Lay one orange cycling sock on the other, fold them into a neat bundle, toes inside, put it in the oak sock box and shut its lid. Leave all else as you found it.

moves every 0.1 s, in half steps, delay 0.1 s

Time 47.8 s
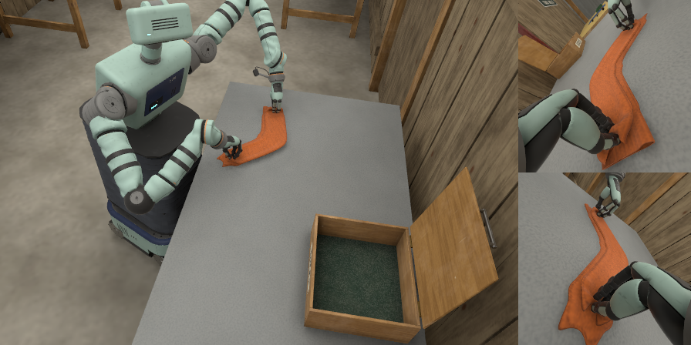C548 R490759504505600504585494552000t512531605i518543605m503543606e423744439 L530759569501600494479506598001t512476605i517463604m504462606e497677649

R487496493t500496500i500505501m500506500 L497496512t500501500i501492502m499493501
R483494492t500487500i500516501m500512500e488504497 L495492513t500507500i501483503m499482501
R483492492t500482500i500520500m500521500 L494490515t500512500i500474501m499472501
R483492492t500484500m500516500 L494492515i500477500m500480499
R485494492i500512499m500514500 L495494513m500488499
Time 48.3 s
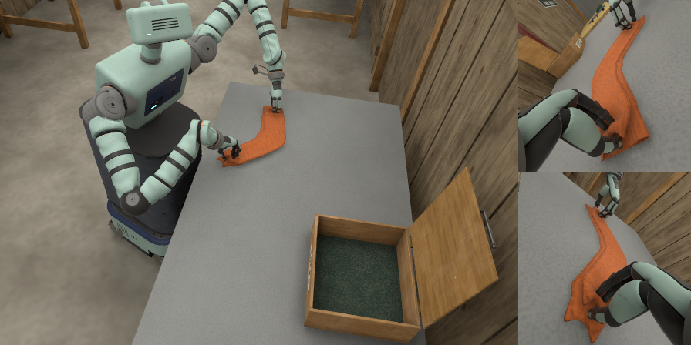C548 R488758502505600504585494552020t512521605i518555606m503553606e420744438 L529758572501600494479506598021t512481605i518449606m503447607e495675650

R487498495 L497498512m500494499
R489504495 L496504509i500497500
R495510497 L497508505
R496512499 L498510501
L498506501
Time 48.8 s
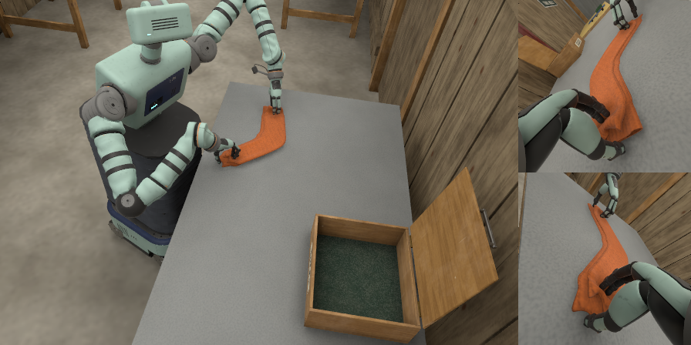C548 R485760501505600504585494552042t512512605i518567605m503567606e417745436 L529760574501600494479506598042t512488605i518433605m503433606e494674650

R498504500 Lm501499500
Rt501499500 Lt501501500
Rt502499500
hold
Rt501503500i500497500m500497500 L498502500t501498500i500503500m500503500
R502502500t501505500i500495500m500495500 L499502498t501495500i500505500m500505500
R505500503 L500500494i500505500
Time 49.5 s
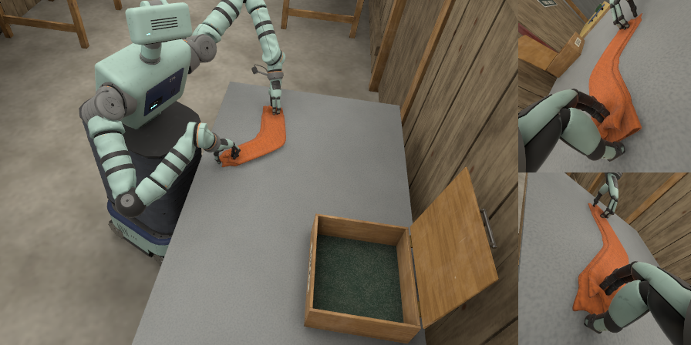C548 R485760501505600504585494552042t512512604i518567605m503568605e417745436 L529760574501600494479506598042t512488604i518433605m504433605e494675650

R505500503i500495500m500495500 L501500494i500506500m500505500
R505500503t500504500i500495500m500495500 L501500494t500496500i500506500m500505500
R505500503t500504500i500495500m500495500 L500500494t500496500i500506500m500505500
R505500503t500504500i500495500m500495500 L500500494t500496500i500506500m500504500
R505500503t500504500i500495500m500495500 L501500494t500496500i500506500m500504500
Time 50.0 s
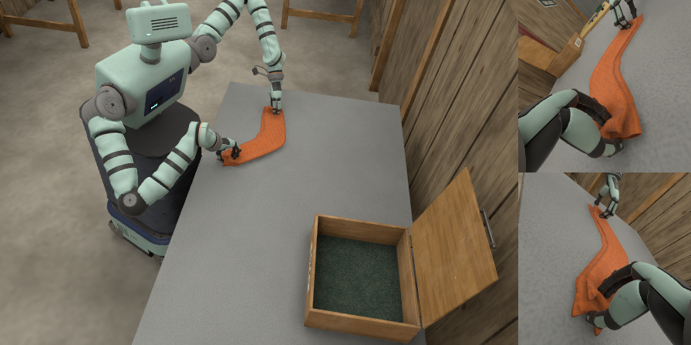C548 R487760502505600504585494552029t513518604i518559605m503560605e419745437 L529760572501600494479506598029t513483604i518441606m504441605e496676650

R505500503t500504500i500495500m500495500 L501500494t500496500i500506500m500504501
R503500503t500504500i500495500m500496500 L500500494t500496500i500506500m500504501
R505502503t500505500i500495500m500496500 L499500496t500496500i500506500m500504501
R505502503t500505500i500495500m500496500 L499502496t500495500i500506500m500504500
R505500503t500505500i500495500m500496501 L500502494t500495500m500504500
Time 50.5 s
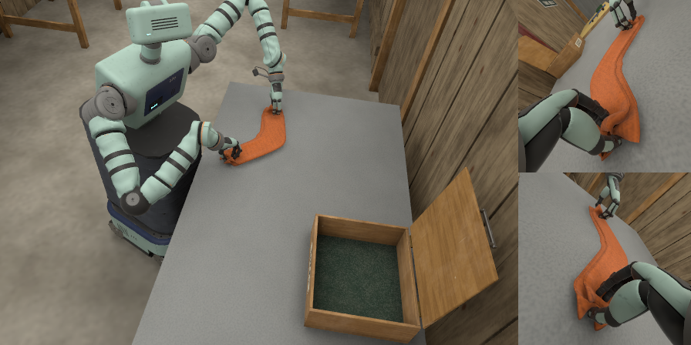C548 R488760502505600504585493552018t513522605i518552605m503554605e421745438 L530760570501600494479506598017t513478604i518449606m504448605e497677649

R505500503t500505500m500496501 L500502494t500495500m500504500
R505502503t500505500m500497501 L501502496t500495500
R505502505i500501500m500501500 L501502496t500494500
R505502503t501512496i499493498m500497499 L500502494t500497499i500501500m500499500
R503502503t502523490i499486494m500494497 Lt502486495i499508497m500503499
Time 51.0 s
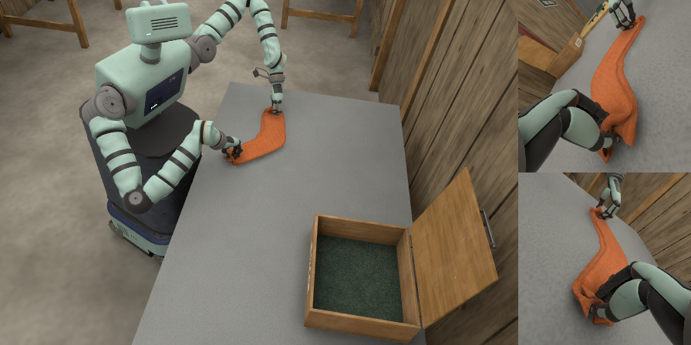C548 R490760504505600504585494552005t513528605i518545605m504546605e422745439 L530760568501600494479506598007t512474605i518455605m504454604e498678649

Rt502524489i499485494m500492497 L500502498t503476490i499514494m500507497
R500500500t502521491i499487495m500494498 Lt503475490i499514493
Rt501514495i498492497m500497499 Lt503477491i498513494
Rt501512496i499493498 Lt503479492i497511495m500505498
Rt500510497i497496499m501498500 L498500501t504480493i501511496
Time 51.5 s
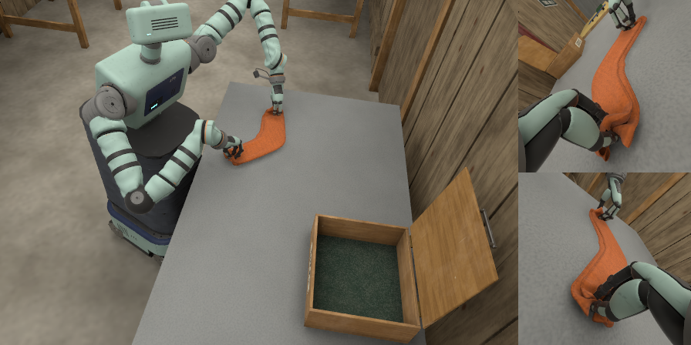C548 R491760504505600504585494552000t514530604i520542605m503544604e423745439 L530760568501600494479506598003t510472604i516457604m503455604e499679649

Rt500507498i499497499m501499500 Lt504482494i501510496m501504498
R500498500498498501500t500506498 Lt503484495i498508497m501504499
R500478502495490505500t500505498i500498499 Lt502486496i499507497
R501454504493484511500t500505499i500499499 Lt502488497i499506498m500503500
R503442511490480514500t500503500i500504500m500503501e551438500 Lt502489497i499504498
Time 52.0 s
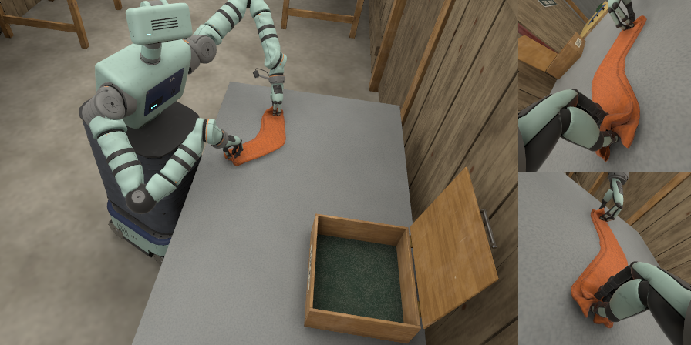C548 R491758504503600502584496555001t513530605i518543605m504544605e425742439 L530760568501600494479506598004t511473605i518457605m504455605e499679649

R509438521490480514500m499503501 Lt502491498i499503499m500502500
R525442533491480512500t500504500i499504500 Lt502492498
R541448543489480510500 Lt502493499i500502500m500501500
R553456554489480510500t500503499 Lt501494499
R557464560489480512500
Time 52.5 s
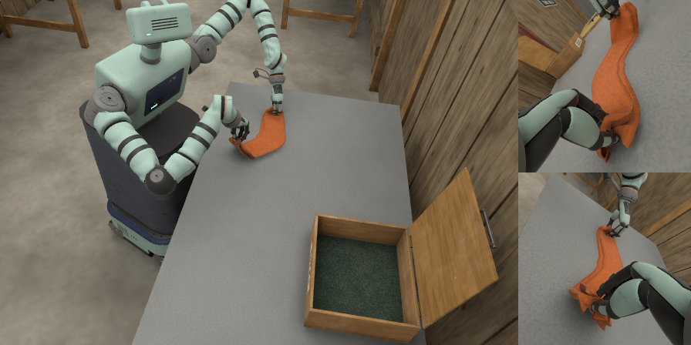C548 R495744510492599493573510568003t513532605i518548605m503547605e443723444 L530759568501600494479506598004t511473605i518457605m504456605e499679649

R559482562487480509500i500499500e568466585
R560500564488482507500i500498500e559482593
R557512561490484506500m501499500e547490592
R550522556491486504500i500497500 Lt501494499
R542534546491488504500t500501500 Li500501500
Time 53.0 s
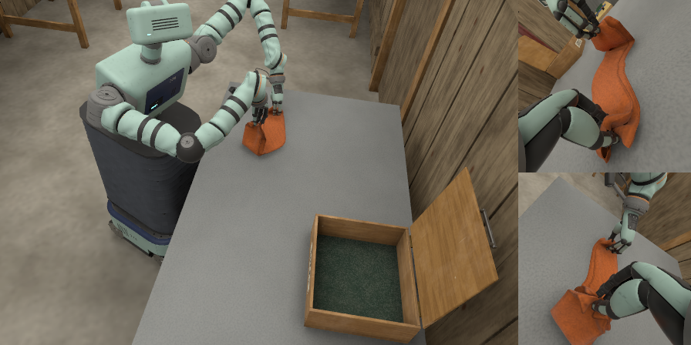C548 R513739528484596479555527579002t513533604i517548606m503548606e461713468 L530759568501600494479506598005t511474606i518457605m504456605e499679649

R532542537493490502500i501497500
R524540527498494500500m500499499
R517538516
R510536511499500498500i500498499m500499499
R506530508 Li500502499
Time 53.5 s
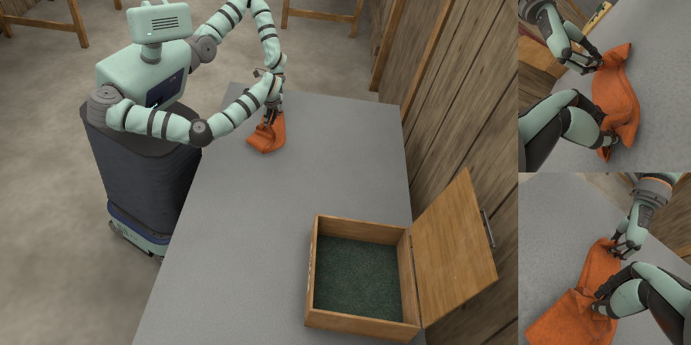C548 R521750538483595473548532581002t513532605i518546606m504547605e465715484 L530759568501600494479506598005t511474606i518457606m504456605e499679649

R503516505t499502499
Rm500499500
Ri499499499
hold
hold
Rt500502499m500499499
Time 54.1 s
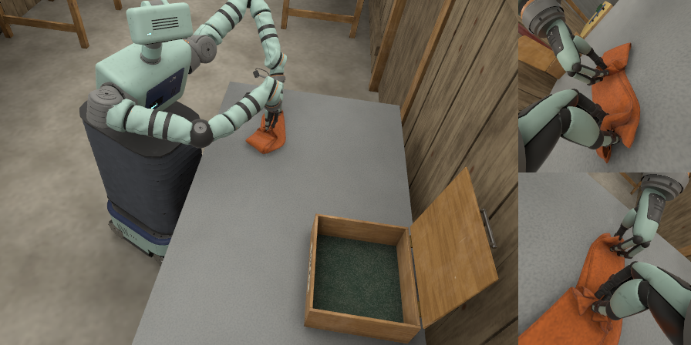C548 R523755539484594472549533581002t512532605i517546605m504547605e465717486 L530759568501600494479506598005t511474606i518457606m504456605e499679649

R499498498
hold
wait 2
Rt500495499i500506499m499506500
R496498501t500488499i500514499m499514500
R498498501t500486499i500516499m499515500
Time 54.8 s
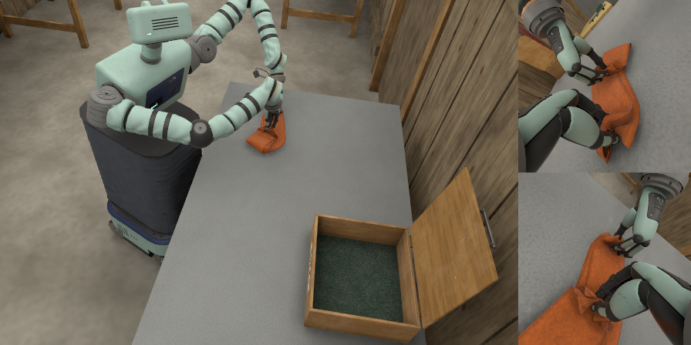C548 R523755539484595472549533581006t512530604i517548604m503549605e465717486 L530759568501600494479506598005t511474606i518457606m504456605e499679649

R500492500t500491501i500509501m500508501
R503472505i500502501
R505450512t500500501m501499500e508456516
R503442511e509448515
R499442506
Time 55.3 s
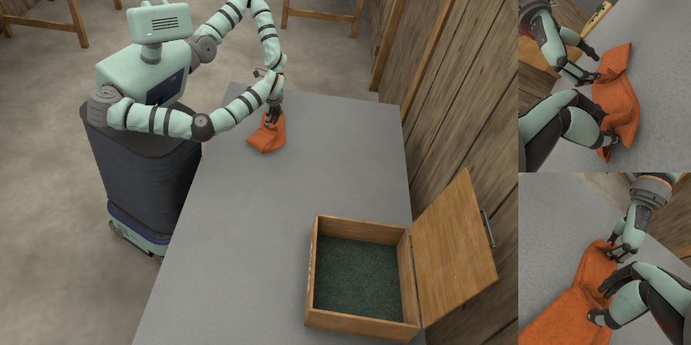C548 R524749540483594472549533581028t512519604i517560605m503560606e466712488 L530759568501600494479506598005t511474606i518457605m504456605e499679649

R486442490505504497500
R469442474505510495500 L496498501502502500500
R448450452508516492500 L492478498510512500500
R433458438511522490500 L487456493516524502500
R423466429513524491500 L483442485518530502500
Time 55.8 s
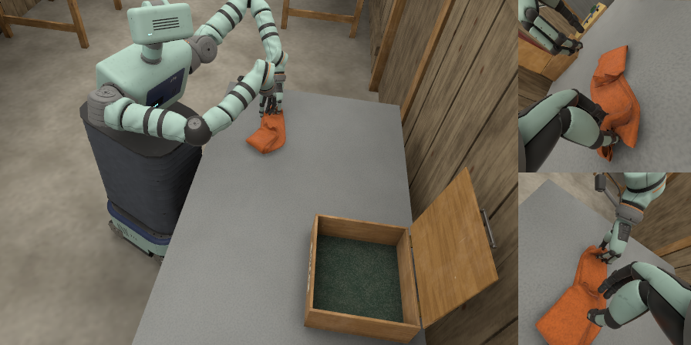C548 R516733534487597478558525578027t512520604i517559605m504559605e464706476 L530757568501600499485501599005t512473606i519457606m504455605e499678649

R419476426513524491500 L481438479520530501500
R419484426513524491500 L479440462520528501500
R419486426513524491500 L481446444518528500500
R422490425511524490500e418516414 L478454431519530497500e594598427
R422494425510522492500e410520422 L472462421522532495500e593572391
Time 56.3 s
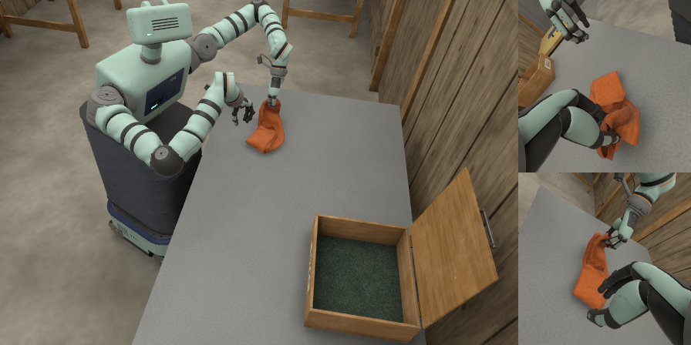C548 R497728516494599491575511566027t512520604i517559605m504559605e447707445 L525742559501599515511485598005t512473606i519457606m504455605e509691645

R423496427510520492500e406518431 L468478414522532493500
R433496436510518494500 L466494411520530493500
R460498461505512497500 L467508418516526492500
R486498488 L471518425512524493500
L477528437512522495500
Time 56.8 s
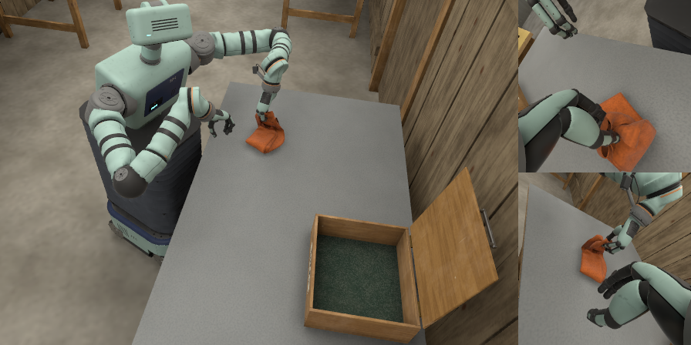C548 R480727499501600500585499552027t512520604i517559605m504559605e424710429 L518738536513594532536465587005t512473606i519457606m504455605e529704613

L480532446510518494500
L483532459505510497500
L486532472500504498500
L490532483
R498498501 L494530490
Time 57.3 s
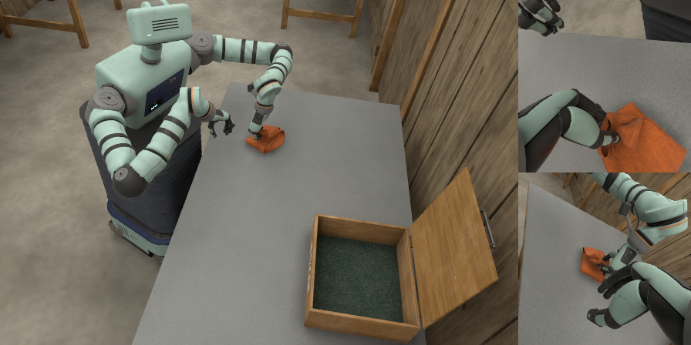C548 R480728499500600500585500552027t512520604i517559605m504559605e424710428 L513748522521590537546457578005t512473606i519457606m504455605e531709593

L497518497
L498504500
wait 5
R500498502
hold
hold
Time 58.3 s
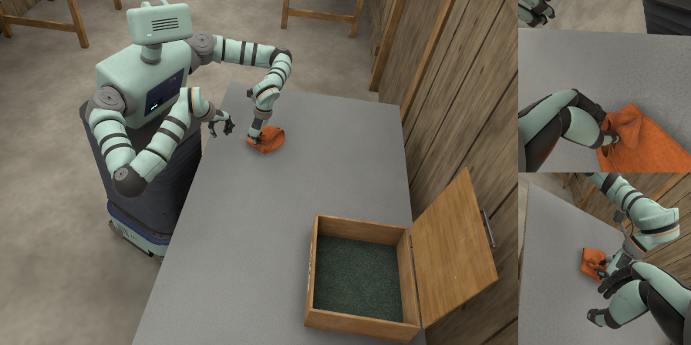C548 R480728499500600500585500552027t512520604i517559605m504559605e424710428 L513752521521591536546458578005t512473606i519457606m504455605e531712592

R498496501
Rt500497500i500503500m500503500 Li499502500
Rt500491500i500509500m500509500 Lt500505501i500491503m499490503
R497498503t500486500i500514500m500514500 L499496498t500523500i500471502m499471503
Rt500482500i500517500m500517500 L492490490t500536498i500460499m500461500
R500496500t500481500i500518500m500518500 L486482482t500532497i499467498
Rt501483499i500515500m500518500 L484470480i499478496m501483498
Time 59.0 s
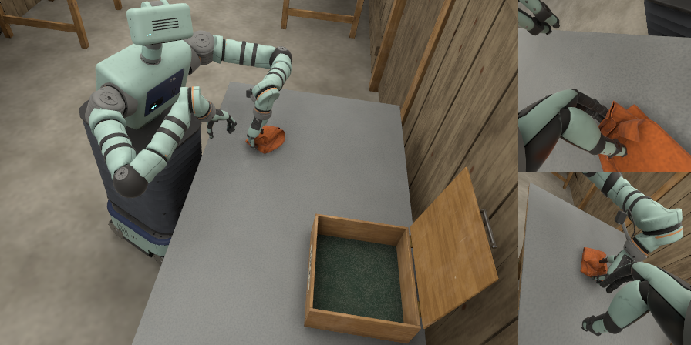C548 R480728499500600500585500552057t512505605i517575605m504575605e424710429 L512751519521591536546458578059t512497606i519426608m503425608e531712591

Rt501488498m500512500 L486460482m500490498
Ri500506499 L490456489
R498498501t500497499 L495460497498494500500
L501472504492476498500
L508486510486458497500e502500532
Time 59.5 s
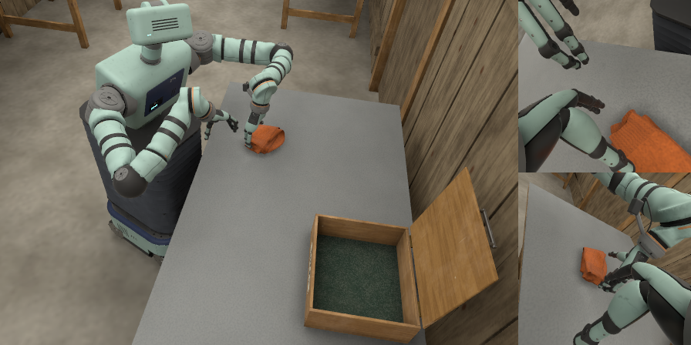C548 R480728499500600500585500552080t513490603i518589604m503589605e424710429 L510742515520591536542459581081t512510603i518411604m503411606e531705586

L513492515484448496500m500499500e503504540
L512494519484444496500
L512494519483444496500
L512496519483444496500
L512496519483442496500
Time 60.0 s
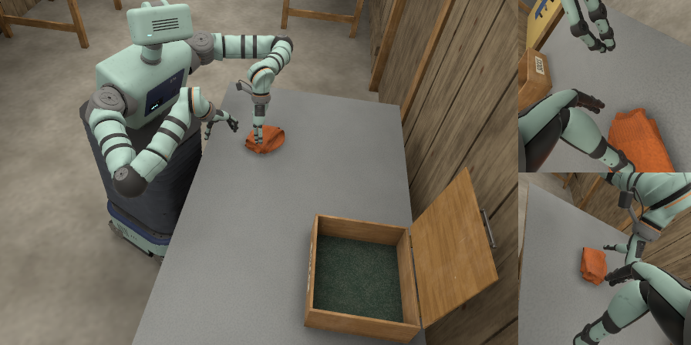C548 R480728499500600500585500552080t513489603i518589604m503589605e424710428 L513740519507596528494472596081t512510603i518411604m503410606e531703597

L514496520483442494500
L513496522483442496500
L513496524483442496500
L513496524483442496500
L513496524483442496500
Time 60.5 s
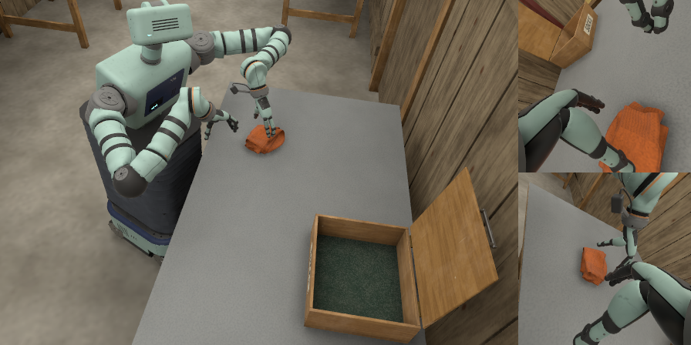C548 R480728499500600500585500552080t513489603i518589604m503589605e424710428 L516740524500599515446487583081t512510603i518411604m503410606e530699608

L515496524483442496500
L515496524484446496500
L506496516490468498500
hold
L498498500500498498500
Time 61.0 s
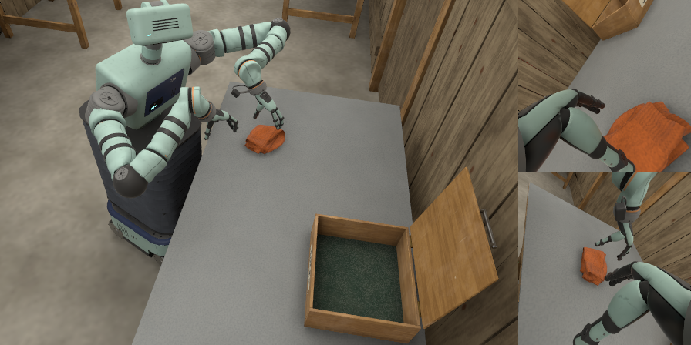C548 R480728499500600500585500552080t513489603i518589604m503589605e424710428 L520740530500600499413500550081t512510603i518411604m503410606e528695612

hold
hold
hold
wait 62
L503522495
L507548489
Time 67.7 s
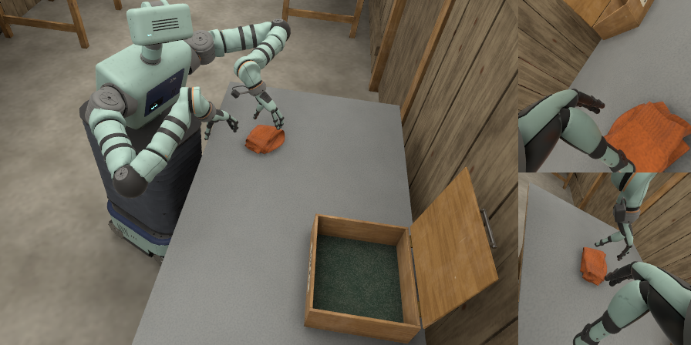C548 R480728499500600500585500552080t513489603i518589604m503589605e424710428 L520740530501600500413501550081t512510603i518411604m503410606e528695611

L505556489
L501554494
L500544498500500500500
L498534500
L498528501
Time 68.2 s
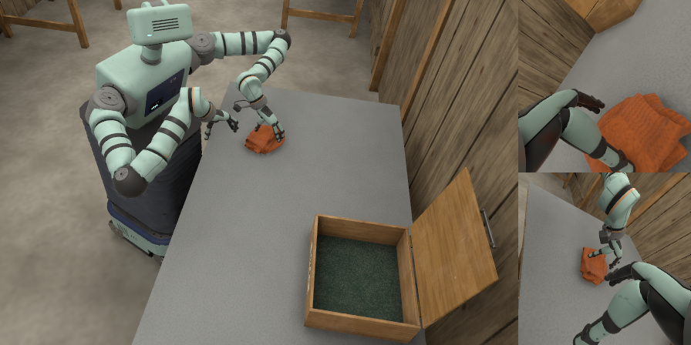C548 R481728499500600500585500552080t513489603i518589604m503589605e424710428 L522753528500600500413500550081t512510603i518411604m503410606e530704608

L498526501
L498516501
L498506501t501499500
hold
hold
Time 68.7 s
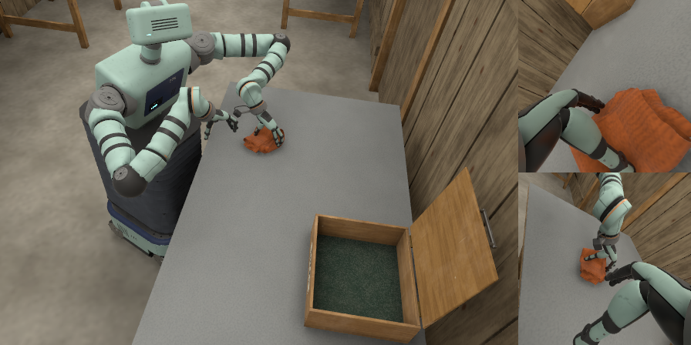C548 R480728499500600500585500552080t513489603i518589604m503589605e424710428 L522759527500600500413500550081t512512603i518411604m503410606e530708608

Lt502498501
hold
Lt502497501
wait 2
Lt502497501
Lt502496501
hold
Lt503496501m500501499
Lt503496501
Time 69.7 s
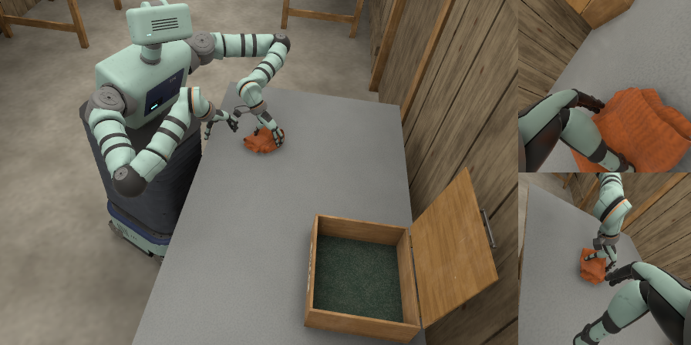C548 R480728499500600500585500552080t513489603i518589604m503589605e424710428 L522760527499600501413499550081t512511603i518411604m503410605e530708608

Lt503496501
Lt503495501
Lm500499501
Lt503494501
Lt503496501
Lt502497500
hold
hold
hold
Lt502497501
Lm500501500
hold
Lt501496501
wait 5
Lm501500499
hold
hold
hold
Lm499500501
Lt500496501
hold
hold
hold
hold
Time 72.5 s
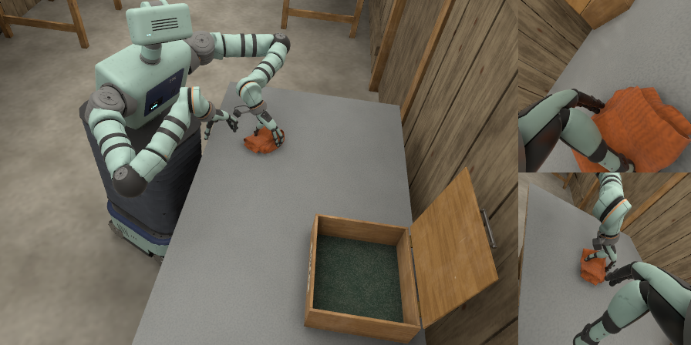C548 R480728499500600500585500552080t513489603i518589604m503589605e424710428 L522760528499600501413499550081t513509602i518411604m504410605e530708608

hold
Lt501496501
hold
hold
Lm500499500
hold
hold
hold
hold
hold
hold
hold
Lt500497500m501500499
hold
hold
hold
Lm499500501
hold
hold
hold
Lm500501500
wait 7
L500500500t499492504i500502501m500502500
Lt500492503i500505501m500505500
L500500502t500493502
Lt500497501i500505500m500505500
Li500505500m500505500
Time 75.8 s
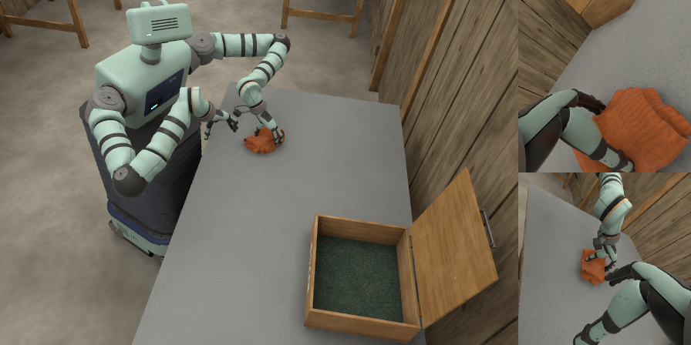C548 R480728499500600500585500552080t513489603i518589604m503589605e424710428 L522759527499600501413499550079t513507604i518416605m503415605e530707608

Li500505500m500505500
Li500505500m500505500
Li500505500m500505500
Li500505500m500505500
Li500505500m500505500
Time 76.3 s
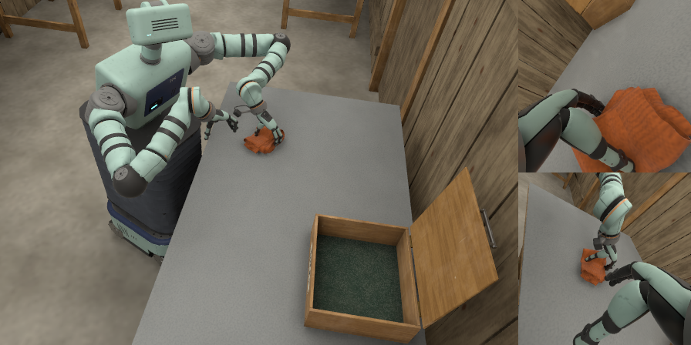C548 R480728499500600500585500552080t513489603i518589604m503589605e424710428 L522759527499600500413499549073t513508604i518424605m503422605e530707608

Li500505500m500505500
Li500505500m500505500
Li500505500m500505500
Li500505500m500505500
Li500505500m500505500
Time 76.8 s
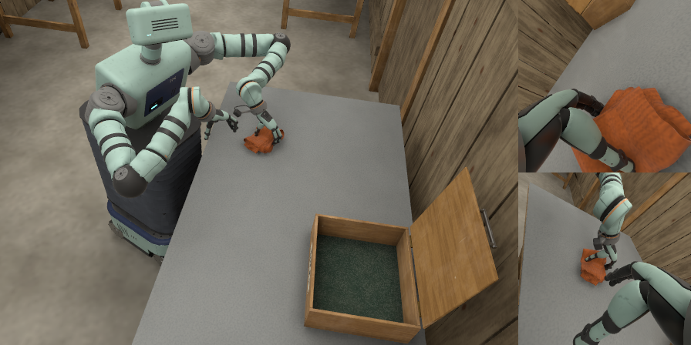C548 R480728499500600500585500552080t513489603i518589604m503589605e424710428 L522759527499600500413499549066t513508604i518430605m504429605e530707608

Li500505500m500505500
Li500505500m500505500
Li500505500m500505500
Li500505500m500505500
Li500505500m500505500
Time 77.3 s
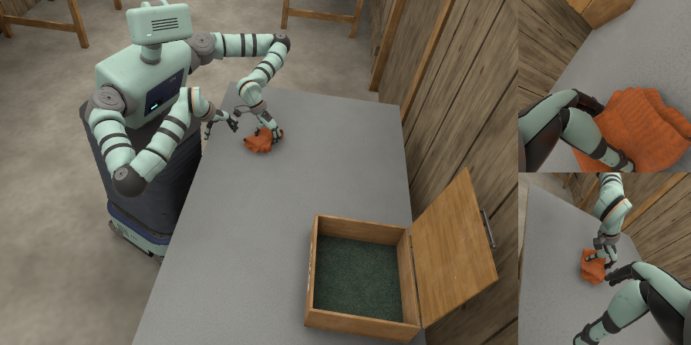C548 R480728499500600500585500552080t513489603i518589604m503589605e424710428 L522759527499600500413499549060t513508604i517437605m504435605e530707608

Li500505500m500505500
Li500505500m500505500
Li500505500m500505500
Li500505500m500505500
Li500505500m500505500
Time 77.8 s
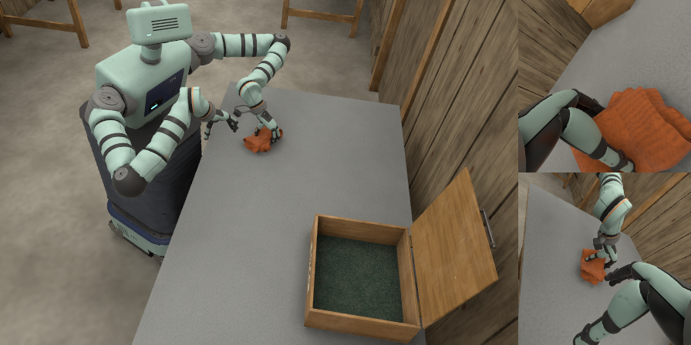C548 R480728499500600500585500552080t513489603i518589604m503589605e424710428 L522759527500600500413499549052t513508604i517444605m504442605e530707608

Li500506500m500506500
Li500506500m500506500
Li500506500m500506500
Lm500506500
Lt500485502i500508497m500504498
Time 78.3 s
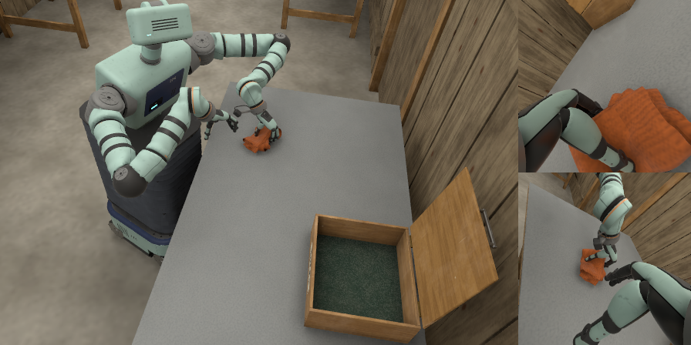C548 R480728499500600500585500552080t513489603i518589604m503589605e424710428 L522759527500600500413499549045t513508604i517452606m504449606e530707608

Lt500471502i499515493m500507496
L498500501t501459498i499519489m500510494
L500486500i499514492m500508496
L502470500t502472496
L500448500t503469490i498515493m501510498
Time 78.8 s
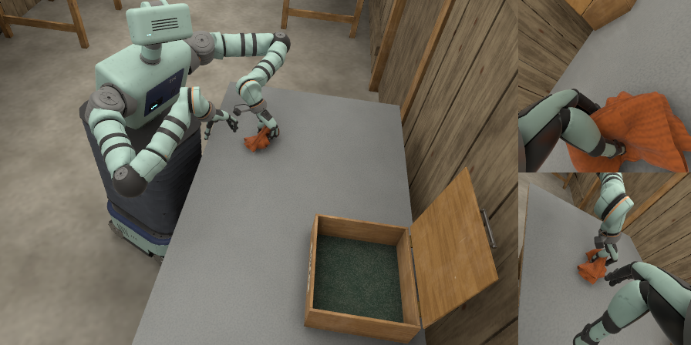C548 R480728499500600500585500552080t513489603i518589604m503589605e424710428 L522758528500600500413499550015t513488606i517463601m503459601e530707608

L496432501t503469489i497517492m501514497
L496420501t503469489i497518491
L498412500t503468489i497518490
L498410500t502470491i497515491m501509495
L500412500t501476494i498511494m500507496
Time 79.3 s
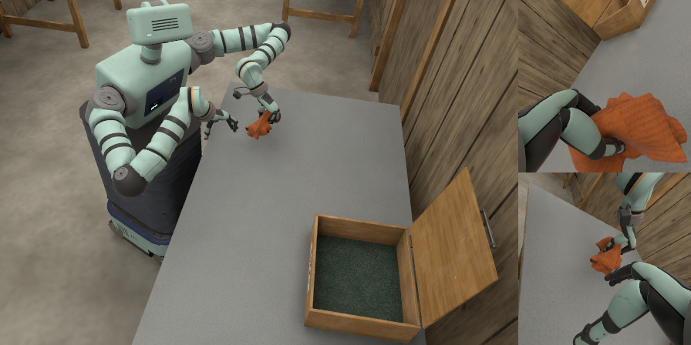C548 R480728499500600500585500552080t513489603i518589604m503589605e424710428 L522737527501600500413501550011t514487605i517464603m504462605e529695609

L498426501t501478495i498510495m500506497
L498444501t500481496i499508496m500505497
L498468501t500488498i499504498m499503498
L498488500t499492499i500502499m499502499
hold
